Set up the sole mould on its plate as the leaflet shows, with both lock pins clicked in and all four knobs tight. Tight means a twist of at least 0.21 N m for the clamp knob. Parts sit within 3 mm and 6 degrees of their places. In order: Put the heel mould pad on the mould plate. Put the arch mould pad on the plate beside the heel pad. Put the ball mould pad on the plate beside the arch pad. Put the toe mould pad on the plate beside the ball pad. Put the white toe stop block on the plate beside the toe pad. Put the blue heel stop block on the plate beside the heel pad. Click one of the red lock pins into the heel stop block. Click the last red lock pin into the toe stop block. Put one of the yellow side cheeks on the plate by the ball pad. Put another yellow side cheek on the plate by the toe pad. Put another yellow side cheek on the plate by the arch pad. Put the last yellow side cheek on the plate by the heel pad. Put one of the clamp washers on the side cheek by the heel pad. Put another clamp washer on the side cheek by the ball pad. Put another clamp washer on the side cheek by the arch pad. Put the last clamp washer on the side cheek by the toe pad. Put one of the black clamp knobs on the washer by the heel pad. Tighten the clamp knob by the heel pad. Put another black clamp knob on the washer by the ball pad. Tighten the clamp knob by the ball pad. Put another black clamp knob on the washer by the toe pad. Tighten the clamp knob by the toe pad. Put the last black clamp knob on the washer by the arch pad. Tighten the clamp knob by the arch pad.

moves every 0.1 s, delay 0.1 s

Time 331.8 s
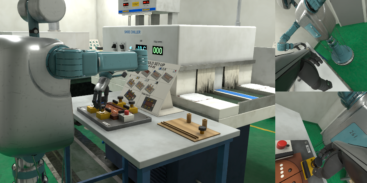C513 R459589556498600500481500402039t515520624i524574625m507574625e498527526 L376572644499600500459500591064t515493624i521413626m504414625e324529617

R500500500500439498500t500506500i499495500m500493500e480482517
R500500500500442499500m500496500e484477511
R500499500500459500500t500505500i500495500m500496500e489478506
R501499500500480500500t500504500i500495500m499500500
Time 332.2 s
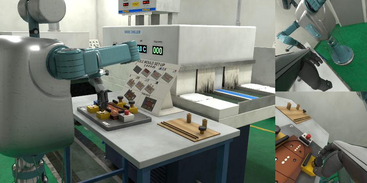C513 R459589556499600500562500421030t515525624i523570625m507569625e491518532 L376572644500600500459500591064t515493624i521413626m504414625e324530617

R501500500500496500500t500504500i501500500
R500501500500506500500t500501500i500498500m500499500
R500501501500527500500t501509498i499495499m500495499
R500500501500548500500t502515495i499491497m500492497e508509495
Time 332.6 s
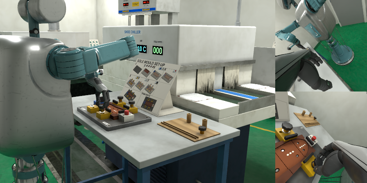C513 R459589556499600500563500422027t515527624i524569626m506569625e491519531 L376572644500600500459500591064t515493624i521413626m504414625e324530617

R501500500500558500500t502515495
R501500500500560500500t502516495i499491497m500492497e520507483
R500500500500561500500
R500500501500561500500t503516495
